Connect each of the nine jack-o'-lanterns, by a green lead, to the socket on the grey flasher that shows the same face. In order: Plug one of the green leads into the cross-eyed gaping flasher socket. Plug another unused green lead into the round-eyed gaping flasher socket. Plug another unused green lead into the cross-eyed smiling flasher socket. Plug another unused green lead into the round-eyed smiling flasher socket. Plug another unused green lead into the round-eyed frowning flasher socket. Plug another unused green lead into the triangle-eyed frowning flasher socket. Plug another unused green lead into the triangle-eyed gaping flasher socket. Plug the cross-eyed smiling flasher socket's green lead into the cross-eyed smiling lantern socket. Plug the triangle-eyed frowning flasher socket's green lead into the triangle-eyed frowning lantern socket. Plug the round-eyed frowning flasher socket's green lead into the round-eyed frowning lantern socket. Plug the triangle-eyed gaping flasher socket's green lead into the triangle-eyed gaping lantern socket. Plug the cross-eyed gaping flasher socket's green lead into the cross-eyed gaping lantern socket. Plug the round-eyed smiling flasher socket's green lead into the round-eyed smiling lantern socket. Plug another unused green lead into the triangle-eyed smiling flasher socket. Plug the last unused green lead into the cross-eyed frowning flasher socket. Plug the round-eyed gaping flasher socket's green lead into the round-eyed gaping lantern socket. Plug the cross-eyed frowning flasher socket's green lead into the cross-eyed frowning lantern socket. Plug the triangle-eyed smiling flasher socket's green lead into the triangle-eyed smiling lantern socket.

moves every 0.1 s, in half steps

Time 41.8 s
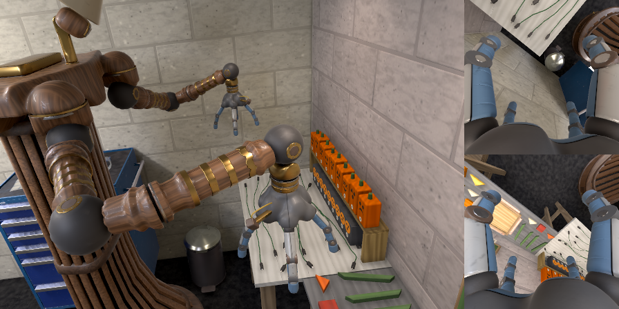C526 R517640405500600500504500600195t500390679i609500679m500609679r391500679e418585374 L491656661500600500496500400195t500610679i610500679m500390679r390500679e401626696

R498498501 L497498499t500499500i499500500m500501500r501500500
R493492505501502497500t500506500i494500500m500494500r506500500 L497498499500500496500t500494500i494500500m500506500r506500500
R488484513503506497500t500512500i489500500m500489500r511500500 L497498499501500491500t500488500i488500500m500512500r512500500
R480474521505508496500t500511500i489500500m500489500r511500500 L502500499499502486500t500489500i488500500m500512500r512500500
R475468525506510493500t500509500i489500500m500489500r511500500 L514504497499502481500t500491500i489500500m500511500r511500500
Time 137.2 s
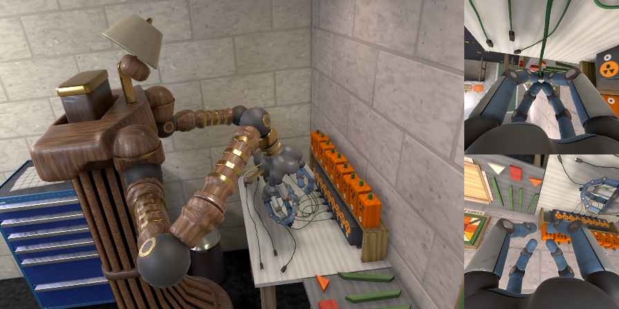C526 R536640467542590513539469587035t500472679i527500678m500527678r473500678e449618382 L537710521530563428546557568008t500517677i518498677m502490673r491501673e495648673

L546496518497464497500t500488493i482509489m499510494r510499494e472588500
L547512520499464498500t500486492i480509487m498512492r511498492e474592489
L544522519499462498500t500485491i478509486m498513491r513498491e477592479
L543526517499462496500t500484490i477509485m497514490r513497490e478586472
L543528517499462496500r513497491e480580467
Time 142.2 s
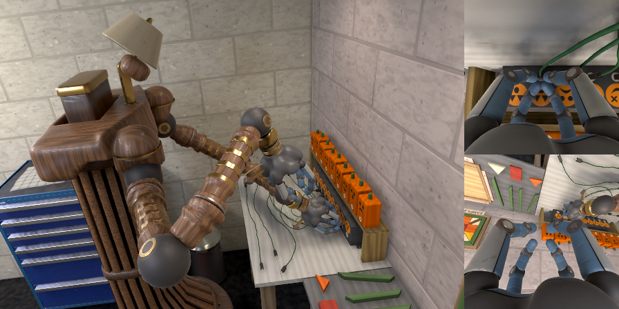C526 R536640467542590513539469587035t500472679i527500678m500527678r473500678e449618383 L590731535579562502455556569009t500519676i520496677m503491671r491503671e491697628

L487484501t500503499i503501499m500497500r497500500
L478474500e505492507
L469464497500504500500t500502501i502501501m499495502r495499502
L462462496500510500500t500504503i503502502m498491505r490498505
L462468496500520500500t500504503i503502503m498489506r488498506
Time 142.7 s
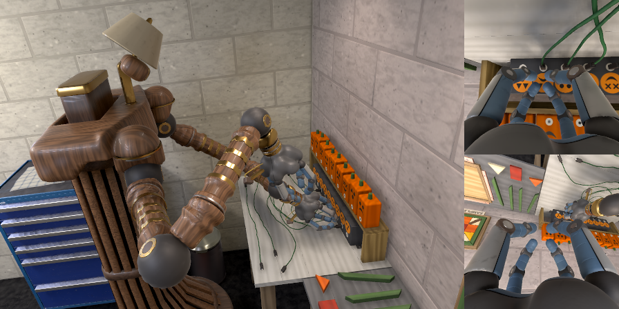C526 R536640467542590513539469587035t500472679i527500678m500527678r473500678e449618383 L583724534579561497459556572021t500523677i524498677m502483674r483502674e491696631

L464474497500530500500t500504502i503502502m498490505r490498505
L464478497498534501500t500503501i502502501m499493503r493499503
L463480493498536501500m499495502e490486556
L461482490501536502500i501501500r497500501e496480553
L461486490501536502500e494480550
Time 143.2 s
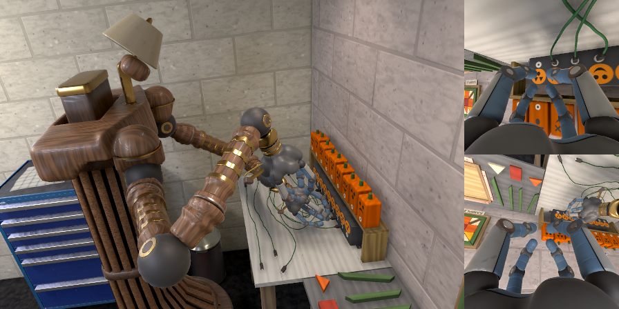C526 R536640467542590513539469587035t500472679i527500678m500527678r473500678e449618383 L572718530573562472484556581034t500527679i527500679m500474679r474500678e487693646

L462490485499536503500e494478545
L464490484498536501500e498474544
L462492481498538501500
L464494480501538502500
L465496477501536502500
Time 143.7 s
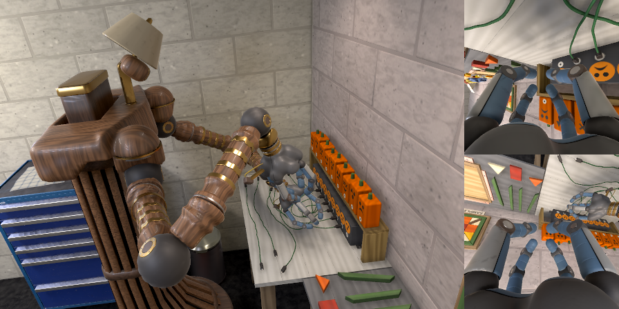C526 R536640467542590513539469587035t500472679i527500678m500527678r473500678e449618383 L562717524559563449512556582034t500527679i527500679m500473679r473500678e487686657

L467496477499536503500
L469498476499538503500
L469498476499538503500
L468500474499538503500
L470500473500538500500e535430506
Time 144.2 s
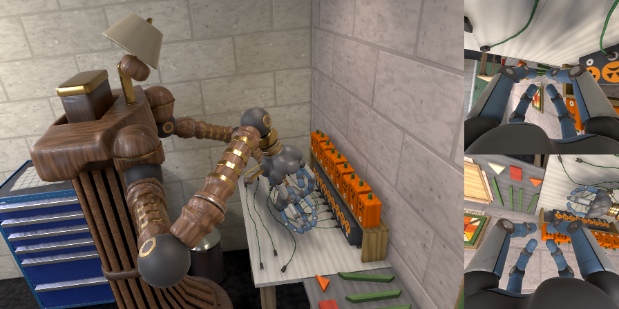C526 R536640467542590513539469587035t500472679i527500678m500527678r473500678e449618383 L553717516537563432538556573034t500527679i527500679m500473679r473500678e492674662

L470498473500536500500e538424498
L470498473501536502500e539424489
L470500473501538502500e539426480
L472502473501536502500e536438473
L474502472500536500500e530460467
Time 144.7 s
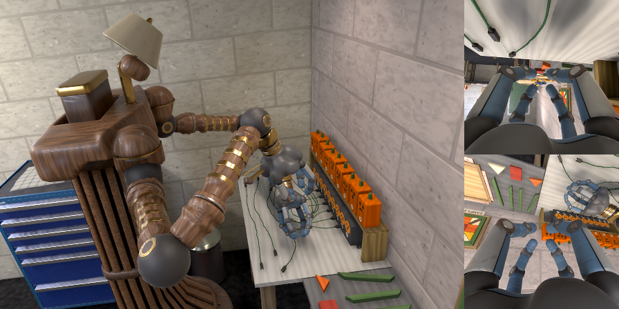C526 R536640467542590513539469587035t500472679i527500678m500527678r473500678e449618382 L544718508512564424561556557034t500527679i527500679m500473679r473500678e501655659

L473502470500536500500e522488463
L473502470501536502500e512522461
L471504471501536502500e508538456
L471506471498536501500e509538451
L471510471500536500500
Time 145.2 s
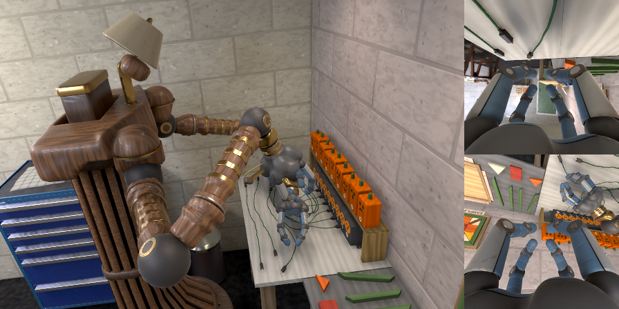C526 R536640467542590513539469587035t500472679i527500678m500527678r473500678e449618383 L536719499485564425576556533034t500527679i527500679m500473679r473500678e505659649

L473512470500536500500
L473512470500534500500
L476514473500532500500
L480514478500528500500e512510439
L484514483500524500500
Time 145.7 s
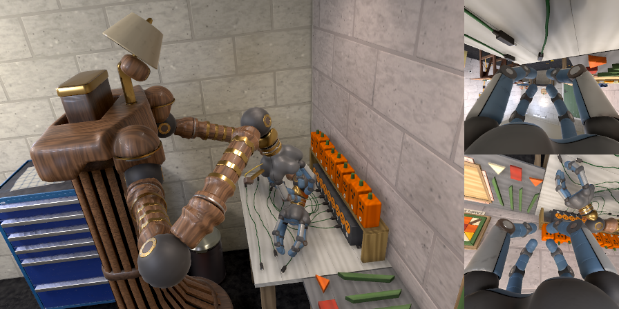C526 R536640467542590513539469587035t500472679i527500678m500527678r473500678e449618383 L529724491463564433582557508034t500527679i527500679m500473679r473500678e508665633

L488514486502518499500
L488514487502512499500
L491512488500506500500
L493508494500502500500
hold
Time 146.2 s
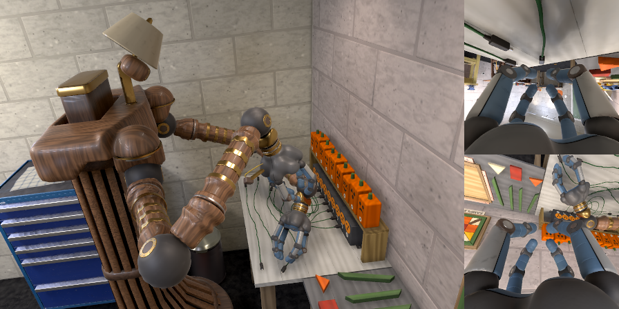C526 R536640467542590513539469587035t500472679i527500678m500527678r473500678e449618383 L527727488457564437582557502034t500527679i527500679m500473679r473500678e509667625

hold
hold
hold
L497510497499504498500
L493524494
L493530494500504500500
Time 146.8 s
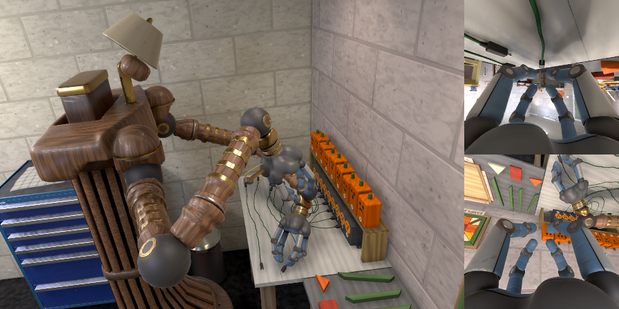C526 R536640467542590513539469587035t500472679i527500678m500527678r473500678e449618383 L526731487456565438583556500034t500527679i527500679m500473679r473500678e508669623

L495528498500504500500e499512477
L496524500e500508483
L496520501t500498500i497500500m500503500r502500500
L498514501t500492500i492500500m500509500r508500500
L496510501500502500500t500497501i497500500m500503499r504500500
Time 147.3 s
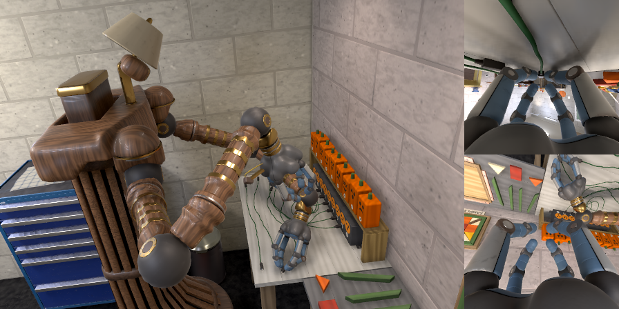C526 R536640467542590513539469587035t500472679i527500678m500527678r473500678e449618383 L526736487455564438583556499023t500520678i522499678m500478679r477500679e507671621

L496508501t500495497i489501494m500513493r512500494
L496506501t500489493i480502488m500522487r521500487
Lt500485490i473503483m500527483r527500483
Lt500487492i477505486m500518488r518500488
Li479507487m499514491r514498491
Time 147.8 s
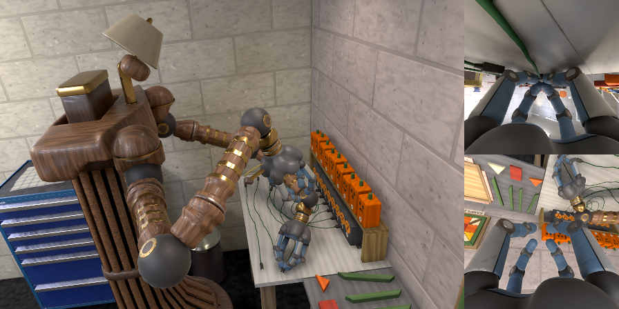C526 R536640467542590513539469587035t500472679i527500678m500527678r473500678e449618383 L525737487454564438582557498004t500516675i516495675m502492671r492503671e507672620

Lt500490494i482508489m498510493r510497494
Lt500493497i487508493m498506497r505497498
L498500501
L498498501t500492496i485509491m498507496r507497496
L498486501t500491494i481509488m498510493r510498493
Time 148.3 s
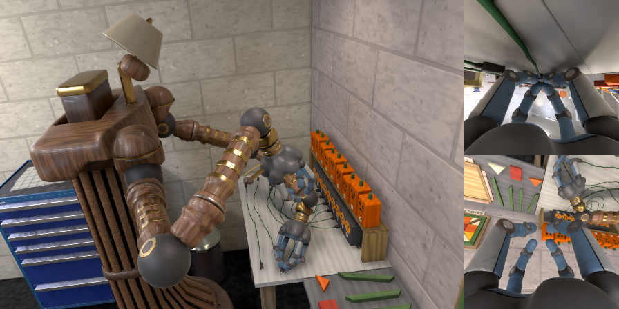C526 R536640467542590513539469587035t500472679i527500678m500527678r473500678e449618383 L525737487454564439582557498004t500516675i517495676m502492672r491502672e507672620

L498474501500498500500t500488493i479509487m498513491r513498491
L497462503500490500500t500493496i486509492m498506496r506498496e506482519
L497456503498480501500i486510492e504480537
L497452503498472501500
L498450505497468499500t500491495i485510491m498507496r507497496
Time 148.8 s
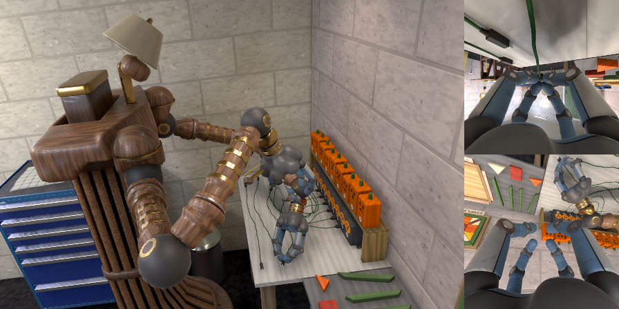C526 R536640467542590513539469587035t500472679i527500678m500527678r473500678e449618383 L526726487466564431582557512005t500517676i517496676m502492671r491503671e508667629

L499446507497466499500t500496497i492509495m498500500r500497500
L501446508498464501500t500496498i493509497m498499501r499497501e504452548
L506448510498464501500e507438545
L512450514497464499500t500494497i491509495m499502499r502498499
L519458520498464501500
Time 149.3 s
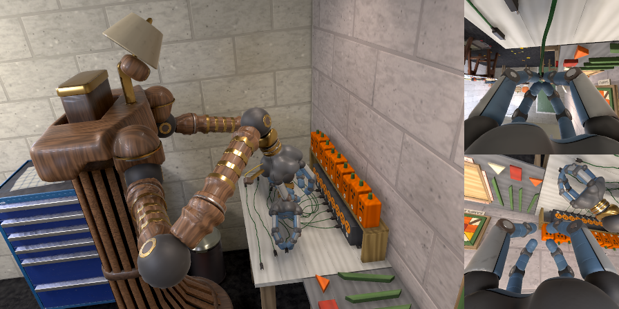C526 R536640467542590513539469587035t500472679i527500678m500527678r473500678e449618382 L529712489492563423573556538008t500518677i518498677m501490673r489502673e509652642

L526466526498464501500i492508495m499501499r501498499
L532482530497464499500i491508495m499502498r502498498
L534496532497464499500t500491495i488508493m499505497r505498497
L536504531498464501500t500494497i493508496m499501500r501499500
L538508530498462501500t500493496i491508495m499502499r502499499
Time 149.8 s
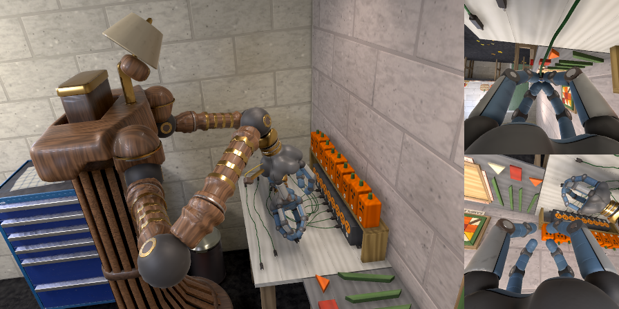C526 R536640467542590513539469587035t500472679i527500678m500527678r473500678e449618383 L540710497518562424556557560008t500518676i518498677m501490673r489502673e507647651

L538512530499462498500
L536516531499462498500t500491495i488508493m499505497r505498497
L536518531499462498500t500490494i485509491m499508495r508498495
L537518528499462496500t500488492i482509489m499510493r510498493
L535522529499462496500t500486492i480509488m498512492r512498492
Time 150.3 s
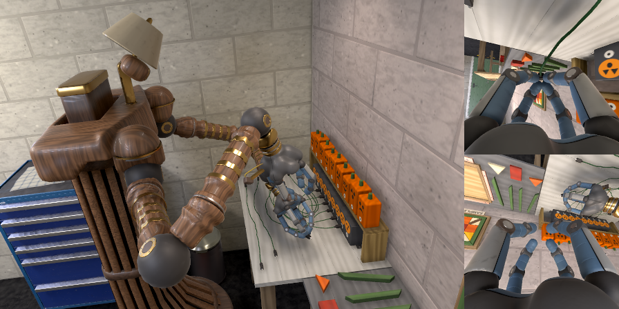C526 R536640467542590513539469587035t500472679i527500678m500527678r473500678e449618383 L552714505545560434533558575005t500517675i517498676m503493671r492503671e498670654

L535524527499462498500t500485491i477509486m498514491r513498491
L535526527499460498500
L532528526499460498500t500485491m497512492e478560466
L532528526501462497500e483550464
L534528525501462497500
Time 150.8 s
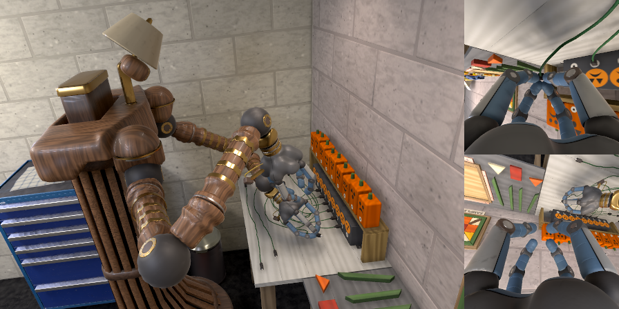C526 R536640467542590513539469587035t500472679i527500678m500527678r473500678e449618383 L563722513566559454505558581003t500517676i517497676m503494671r492504670e491687648

L535528523501462497500
L536526520501462497500
L539526517502462499500
L540524514502462499500e504518440
L537522511501466497500e507510441
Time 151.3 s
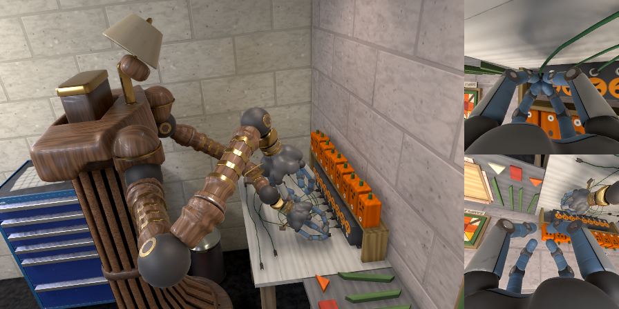C526 R536640467542590513539469587035t500472679i527500678m500527678r473500678e449618383 L575728519579558479478558578003t500517676i517497676m503494671r492504670e489697634

L534518510501470497500e507508443
L531516507502474499500e510504449
L530512505502480499500e512498454
L527508504500488500500i478511486e512494470
L522506502500496500500t499490494i485511491m497505497r505496497
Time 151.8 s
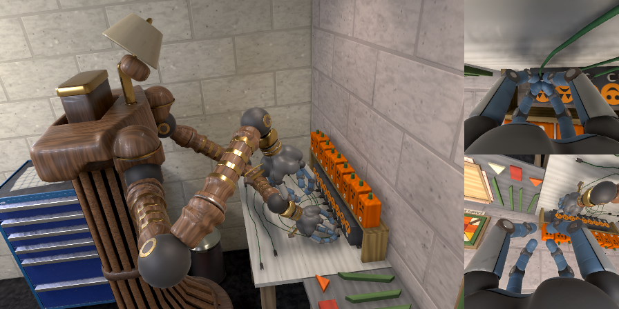C526 R536640467542590513539469587035t500472679i527500678m500527678r473500678e449618383 L584732521581558494464558573003t500517676i517497676m503494671r492504670e491697623

L514502503i486511492m497504498r504496498
Lt499491495i490510494m497501499r501496499
Lt499494497i493509496m497498501r498497501
hold
hold
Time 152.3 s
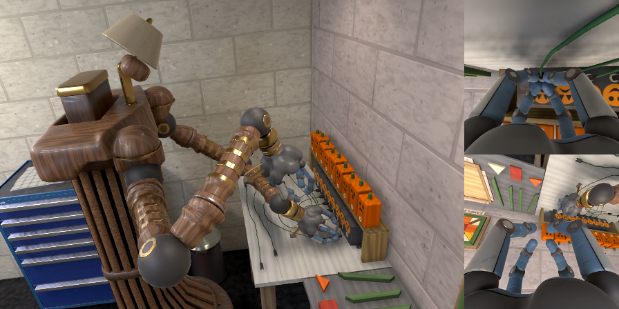C526 R536640467542590513539469587035t500472679i527500678m500527678r473500678e449618383 L585732521582558494464558573007t500518676i519498677m501490673r489502672e492697623

L506494500500492504500
L514492499499484509500
L514492499499488507500i490508495m499502499r503498499
L511496500i492508496m499501500r501498500
L510496504500500500500
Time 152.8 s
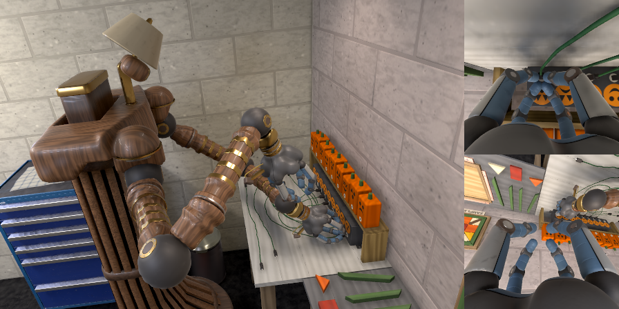C526 R536640467542590513539469587035t500472679i527500678m500527678r473500678e449618383 L589732520579561500456557570008t500518676i519498677m501490673r489501673e494695617

L510498504m499501499
L510498504
L515498505t499492496i488507493m499504497r504499497
L520500507t499491494i485507491m499507495r507499495
L523502508t499489494i482507489m499510494r510499494
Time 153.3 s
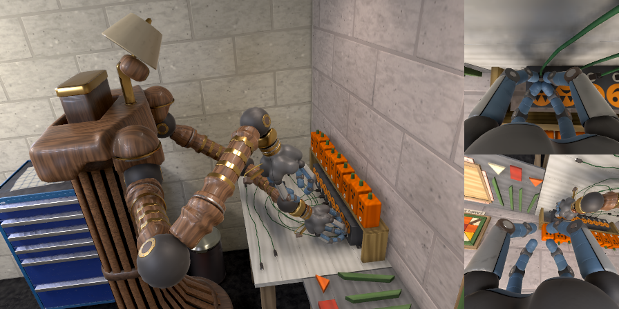C526 R536640467542590513539469587035t500472679i527500678m500527678r473500678e449618383 L591732521579562500456556570006t500517676i518498676m502491671r490502672e495694617

L521500509t499487493i480508488m498511493r511498493
Lt500487493i477502486m498513492r512498492
Lt500486492i475502484m497513491r513497491
Lt500487492
Li476503485
L506496504
L499494503
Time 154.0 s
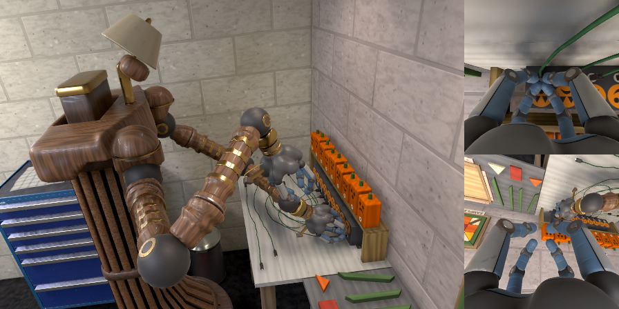C526 R536640467542590513539469587035t500472679i527500678m500527678r473500678e449618383 L591732521578562500456556570003t500516675i518497676m503493671r492503671e495694616

L494494500
L492494501e504494499
L492494501
hold
hold
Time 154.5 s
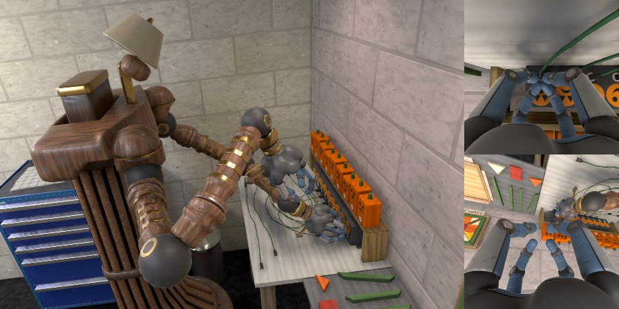C526 R536640467542590513539469587035t500472679i527500678m500527678r473500678e449618383 L591731521579561500456557570003t500516675i517496676m503493671r492503671e495693617

hold
L496498501t500490494i481504489m498510494r510498494
L498498501t500496498i493501497m499503498r503499498
Lt500501500i501500500m500499500r499500500
Lt500501500m500499500r499500500
